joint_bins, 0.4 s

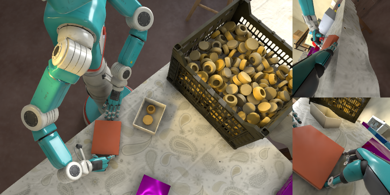R joints -40 31 48 76 103 -71 -63, 103 -370 12, 0 42 -91, 100 3 2, 46, tips 9 -7 81, 10 69 82, 4 29 49, -7 26 44, -14 26 39. L joints 55 -6 -123 86 24 -22 29, 108 -165 -17, -3 -17 -99, 22 96 -17, 19, tips 36 -68 49, 18 -95 64, 3 -100 68, -12 -96 64, -27 -82 55. Torso joints 341. Camera 265 -454 929, -3 33 -94, 100 8 0

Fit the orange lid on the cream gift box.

125 126 130 134 128 129 132 185 128 128 128 128 128 128 128 128 128 128 128 128 128 128 128 130 127 129 130 130 125 128 78 128 128 128 128 128 128 128 128 128 128 128 128 128 128 128 128
